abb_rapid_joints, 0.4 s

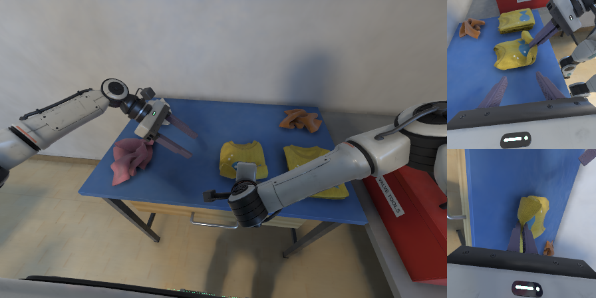R joints 86 11 -121 115 -150 84 32, 467 -25 822, 71 0 -71, 71 0 71, 7. L joints 62 47 -65 77 113 -72 -71, 531 159 889, 0 -71 -70, -100 0 0, 80. Torso joints 350. Base. Head 6 49. Camera 148 8 1317, 66 7 -75, 10 -99 0
T_ROB_R: MoveAbsJ [85.9,10.8,-120.5,115.0,-150.2,84.4,31.9], vmax, fine, tool0;
T_ROB_R: g_MoveTo 7.1;
T_ROB_L: MoveAbsJ [62.4,46.9,-64.8,76.7,113.4,-72.1,-71.4], vmax, fine, tool0;
T_ROB_L: g_MoveTo 80.2;
Set_torso [350.5];
Set_base [0.0,0.0,0.0];
Set_head [5.8,48.7];

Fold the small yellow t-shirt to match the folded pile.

T_ROB_R: MoveAbsJ [83.8,10.2,-121.9,113.3,-152.1,83.8,32.7], vmax, fine, tool0;
T_ROB_R: g_MoveTo 22.1;
Set_head [5.6,48.7];
